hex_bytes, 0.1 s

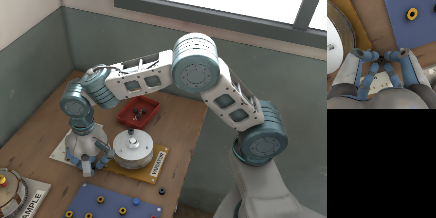R -175 743 531, 1 100 0, -100 1 -10, 26, tips 0 -23 157, 23 0 157, 0 22 157, -23 0 157. Camera 764, 4 69 72, 100 -5 0

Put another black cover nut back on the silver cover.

7FE8008067F77FF7FFD61800800800800800800800800800800800800
